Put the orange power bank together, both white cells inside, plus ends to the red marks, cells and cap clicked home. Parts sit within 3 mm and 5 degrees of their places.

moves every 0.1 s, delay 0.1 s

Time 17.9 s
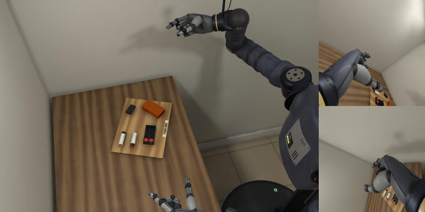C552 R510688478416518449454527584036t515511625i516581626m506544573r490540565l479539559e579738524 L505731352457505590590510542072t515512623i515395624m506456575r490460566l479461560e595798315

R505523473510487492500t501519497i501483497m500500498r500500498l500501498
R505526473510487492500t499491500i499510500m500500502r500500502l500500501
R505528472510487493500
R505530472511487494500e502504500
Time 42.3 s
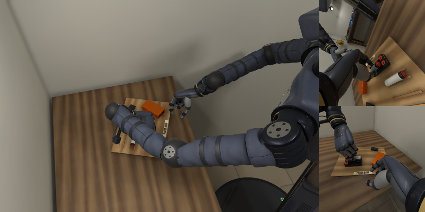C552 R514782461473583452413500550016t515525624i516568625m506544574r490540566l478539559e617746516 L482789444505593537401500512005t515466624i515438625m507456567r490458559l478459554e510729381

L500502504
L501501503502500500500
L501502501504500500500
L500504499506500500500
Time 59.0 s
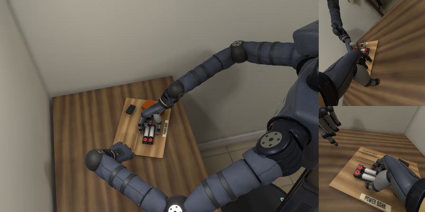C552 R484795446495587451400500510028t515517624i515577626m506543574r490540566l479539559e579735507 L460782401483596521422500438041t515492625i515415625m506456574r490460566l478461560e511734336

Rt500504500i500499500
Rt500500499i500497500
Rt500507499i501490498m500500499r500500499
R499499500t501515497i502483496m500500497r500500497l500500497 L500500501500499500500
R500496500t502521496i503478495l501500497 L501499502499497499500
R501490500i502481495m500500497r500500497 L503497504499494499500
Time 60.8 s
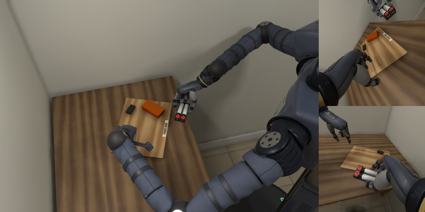C552 R524771463483585451405498530025t515519624i516573625m506545563r490542556l478542551e615730535 L467774418491600501488500401041t515492625i515415625m506456574r490460566l478461560e513735332

R541485522499508500500 L506496514500482496500
R541485524498509500500e547485512 L506497513500482496500
R539485526498510500500e549482510 L506496514501482496500
R536486529499511500500e549481506 L506496514501482496500
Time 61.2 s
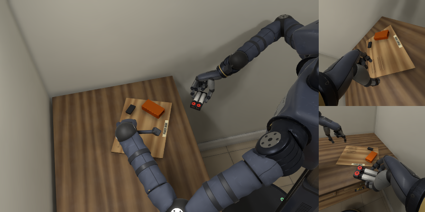C552 R541764474475584452410498544025t515519624i516573625m506545563r490542556l478542551e636724541 L469773425498600500516500401041t515492625i515415625m506456574r490460566l478461560e512735334

R531488534498513500500e549480502 L505497513501482496500
R524490538498514501500e545480499 L505497513501482496500
R512494539498515501500 L506498513501482496500
R501497540498516501500 L505499513502482496500
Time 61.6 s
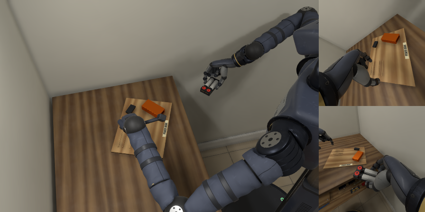C552 R551760490464582457422498562025t515519624i516573625m506545563r490542556l478542551e655716541 L472771431504600502542500409041t515492625i515415625m506456574r490460566l478461560e512737336

R490501539498515500500 L504499514502482497500
R482503535498513500500 L505499514502482497500
R482504524499510501500 L506500513502482496500e500505509
R487503515500506501500 L506500513503482496500e500505510
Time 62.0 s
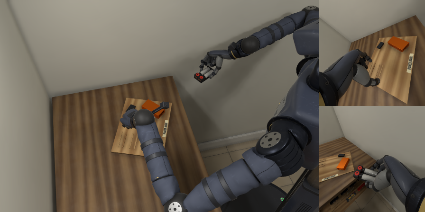C552 R545761505455581462435500576025t515519624i516573625m506545563r490542556l478542551e654717541 L474771437508599507565500424041t515492625i515415625m506456574r490460566l478461560e512740340

R494501507500503500500 L506499512503482497500
L507500512503482498500
L506500513503482498500
L506501513503482498500
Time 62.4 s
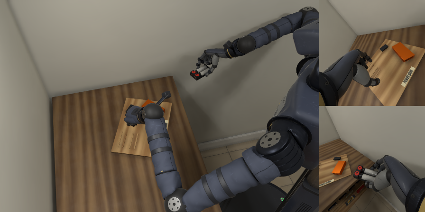C552 R543761507454581463437500578025t515519624i516573625m506545563r490542556l478542551e653718541 L477771443509599514584500445041t515492625i515415625m506456574r490460566l478461560e513744346

L506502513504482498500
Rt503521495i502480495r499501500 L506502513504482498500
L506502513504482499500
L507502513504482499500
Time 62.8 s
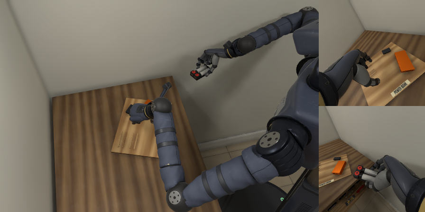C552 R543761507454581463437500578025t516519624i515573625m506545563r490543556l478542551e653718541 L479772449507597522595500470041t515492625i515415625m506456574r490460566l478461560e514749354

L507503513504482499500
L507503513503482499500
L507504513503482500500
L507504513504482500500
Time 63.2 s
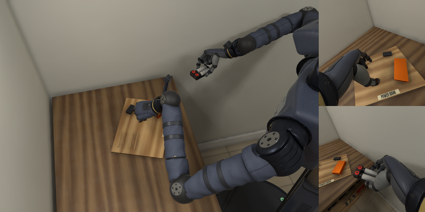C552 R543761507454581463437500578025t516519624i515573625m506545563r489543556l478542551e653718541 L482773455500596529600500498041t515492625i515415625m506456574r490460566l478461560e517754364

L507504513504482500500e507508523
L507504513504482501500e508506524
L507505513504482501500e510507525
L508505513504482501500
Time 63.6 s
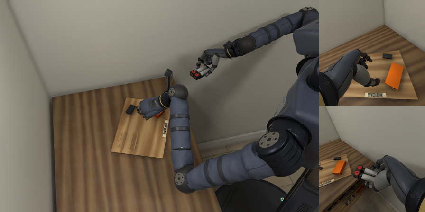C552 R543761507454581463437500578025t516519624i515573625m506545563r489543556l478542551e653718541 L484775461491593534597500525041t515492625i515415625m506456574r490460566l478461560e521757375

L508506514504482502500
L507506514504482502500
L507507513503482502500
L507507513503482502500
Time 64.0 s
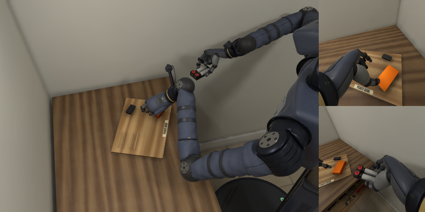C552 R543761507454581463437500578025t516519624i515573625m506545563r489543556l478542551e653718541 L487778467479591536586500551041t515492625i515415625m506456574r490460566l478461560e527760387

L508507514503482502500
L508507514503482503500
L507506514503483503500e512495526
L506506513503485503500e507492523
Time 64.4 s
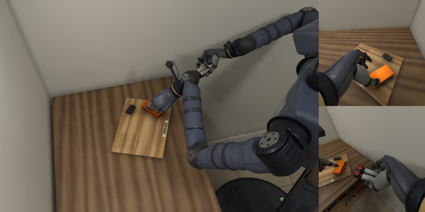C552 R543761507454581463437500578025t516519624i515573625m506545563r489543556l478542551e653718541 L490781473466588532569500572041t515492625i515415625m506456574r490460566l478461560e534760399

L505505509502488502500e504492518
L504503505501492501500e502494511
L502501502
hold
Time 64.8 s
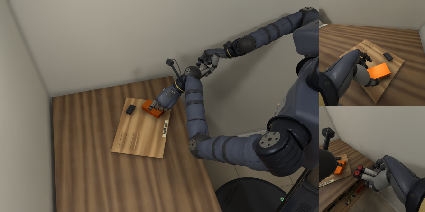C552 R543761507454581463437500578025t516519624i515573625m506545563r489543556l478542551e653718541 L491782476460587529559501580041t515492625i515415625m506456574r490460566l478461560e535757405

hold
L498505500
Rt501520495 L497510501501500500500e497498498
L497515501e494496498
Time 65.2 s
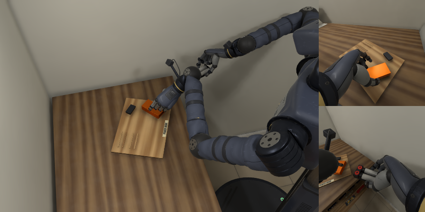C552 R543761507454581463437500578025t516519624i515573625m506545563r489543556l478542551e653718541 L491784476460587530559500580041t515492625i515415625m506456574r490460566l478461560e534757405

L495519501e493496498
L496519501e494496499
L497514501t500497500i500504500e494495500
L498509501i500505500e495495501
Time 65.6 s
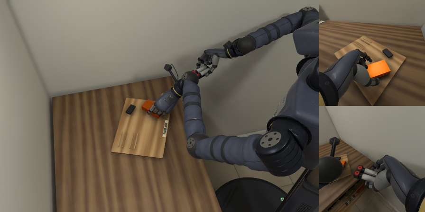C552 R543761507454581463437500578025t516519624i515573625m506545563r489543556l478542551e653717541 L489792477460586530559500580040t515491625i515416625m506456574r490460566l478461560e532755404

L499506500t500497500i500505500e496496501
L499503500t500497500i500505500
Lt500497500i500505500
Lt500497500i500505500
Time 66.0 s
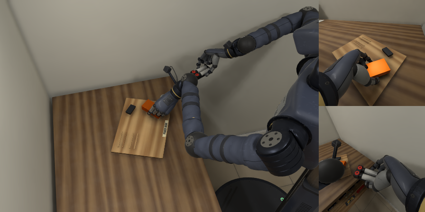C552 R543761507454581463437500578025t516519624i515573625m506545563r489543556l478542551e653717541 L488794477460587530559500580032t515487625i515423625m506456574r490460566l478461560e531754404

Lt500496500i500505500
Lt500496500i501500500
Li501504499
L500499500t501489499i501513498m500500498r500500498l501499498
L500495500t502481497i502521496m500500497r500500497
L500491500t502478496i502522495m500500497r500500497l501499497
L500486500500502500500t502476495i503522495m500500497r500500497
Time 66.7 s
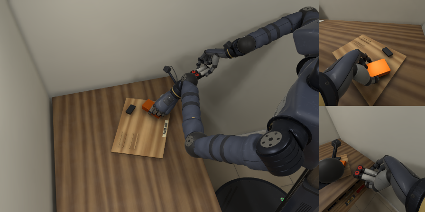C552 R543762507454581463437500578025t516519624i515573625m506545563r489543556l478542551e653717541 L488792477460587530560500580029t515485625i515426625m506456572r490460564l479460558e530753404

R500500498 L500484499500506500500m500500497r500500497l501500498
R502501493501499500500 L499488499500510500500m500500497r500500497l500500498
R504503486502497498500 L498494499500514500500i502523494m500500497r500500497l500500498
R500508479504495496500 L498497499500517500500
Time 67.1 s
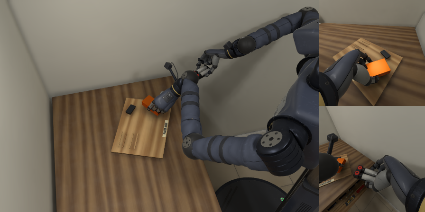C552 R544762505455582463436500577025t516519624i515573625m506545563r489543556l478542551e652718541 L488787477464587534568500573028t515484625i516425626m506456568r490460560l479460555e526753399

R493514476506493495500 L499499498500518500500t502478495m500500497r500499497l500499498e486500476
R480521482506493494500 L499500499500518500500
R468524491506493494500 L498499499500518500500
R462524500505494495500e458511496 L498499499500518500500m500499498r500499499l500499498
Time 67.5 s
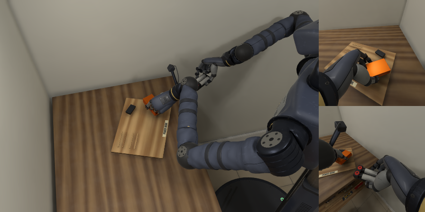C552 R538770497465588466429499570025t516519624i515573625m506545563r489543556l478542551e638725540 L488786477474587543585500552028t515484624i515426625m506456565r490459557l478459553e521753389

R460523507504496496500e462508495 L498499499501518500500
R459521511503497498500e465508493 L498498500501518500500
R460520511502497498500e467507492 L499499499500518500500r500499499
R465520509502497498500e470507491 L498499499500518500500
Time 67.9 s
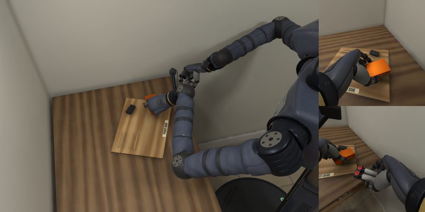C552 R521780499473591469424499565025t516519624i515573625m506545563r489543556l478542551e622729537 L488786478487587548596500527029t515484624i515426625m506455563r490458557l478458551e517751379

R471519506502498499500e475507491 L498499500500518500500
R480518502 L498498500500518500500
R488516498 L498498500501518500500
R494512496 L498499500501519500500
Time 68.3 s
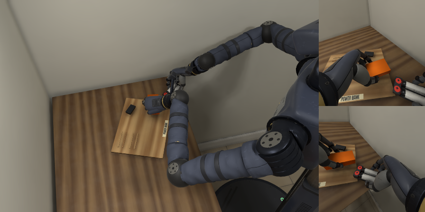C552 R509789501476592470422500563025t516519624i515573625m506545563r489543556l478542551e613732533 L487786478500587550600500499029t515484624i515426625m506455563r490458556l478458551e513748371

R497508497 L499499500500519500500e491488486
R498504499 L498500500500518500500
L498499500500518500500
L499499500500518500500
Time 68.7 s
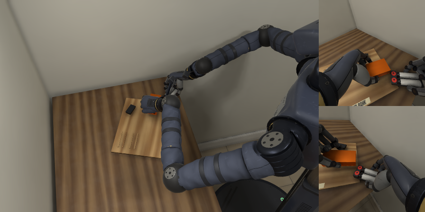C552 R508792500475592471423499563025t516519624i515573625m506545563r489543556l478542551e612734532 L487786478514587548596500471029t515484624i515426625m506455563r490458556l478458551e510744366

L498499500500518500500
L498500500500518499500
L498499501500518499500e491483499
L498500501500517500500
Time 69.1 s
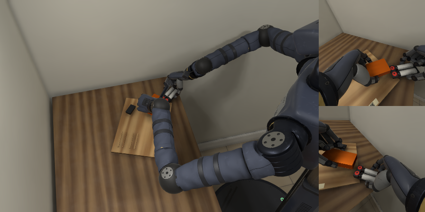C552 R508792500475592471423499563025t516519624i515573625m506545563r489543556l478542551e612734532 L487786478527587542584500446029t515484624i515426625m506455563r490458556l478458551e506737365

L498501500500516500500
L499506500501513500500
L499511500501508500500
L500515500500504500500
